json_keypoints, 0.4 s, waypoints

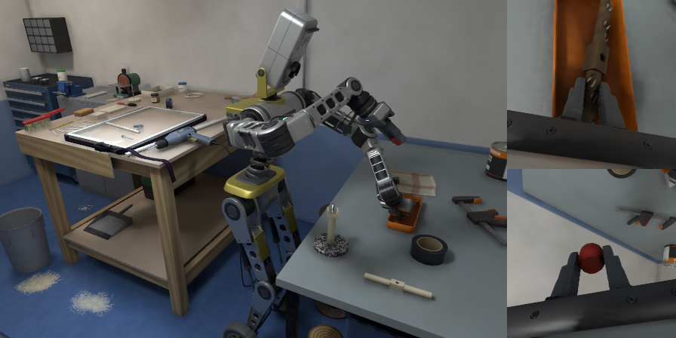R 526 -55 448, 68 28 -68, -66 64 -39, 31. L 516 243 29, 16 66 -73, 99 -12 11, 18. Base. Camera 794 -1154 845, -54 73 -42, 81 58 -3
{"right": {"points": [445.0, -88.6, 529.7, 542.9, -70.9, 458.0, 509.5, -38.3, 438.4]}, "left": {"points": [496.4, 163.0, 116.6, 535.0, 240.5, 31.4, 497.1, 245.0, 27.0]}, "base": [0.0, 0.0, 0.000]}

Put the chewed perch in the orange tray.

{"right": {"points": [444.9, -89.0, 530.7, 532.7, -61.5, 453.1, 519.5, -48.6, 445.3]}, "left": {"points": [496.8, 162.9, 115.8, 542.7, 239.1, 30.9, 490.0, 245.1, 24.7]}}
